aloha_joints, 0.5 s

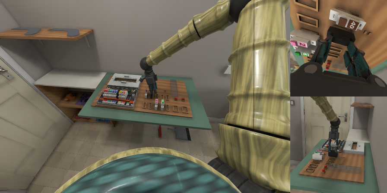R joints 132 24 31 108 -61 -63 -17, 694 -210 96, -10 -26 -96, 94 -34 0, 44. Torso joints 598. Base. Head -12 46. Camera 129 -17 628, 68 -14 -72, -21 -98 0
[2.297, 0.411, 0.534, 1.879, -1.069, -1.105, -0.297, 0.39, 0.598, 0.000, 0.000, 0.000, -0.209, 0.802]

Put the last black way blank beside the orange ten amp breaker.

[2.358, 0.427, 0.562, 1.875, -1.027, -1.176, -0.328, 0.30, 0.597, 0.000, 0.000, 0.000, -0.209, 0.802]
